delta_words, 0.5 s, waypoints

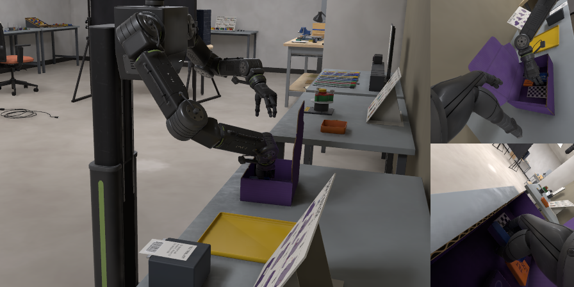R 173 623 1684, 6 100 1, 7 -2 100, 6, tips 15 31 102, 20 54 104, 5 47 104, -9 36 47, -18 35 43. L 190 409 1876, 8 98 -16, -47 18 86, 81, tips 13 11 103, 20 -89 104, 5 -89 105, -8 -34 55, -18 -33 50. Base. Camera 1458, 1 27 96, 100 -2 0

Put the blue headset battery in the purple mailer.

R left 1 up 1 near 5 cw 4 tipright 1 open 69t499464502i500531501m500542500r500500507l501497504 L right 0 tipaway 0t500500500i500500500m499500500r500500500l500500500 B500500500
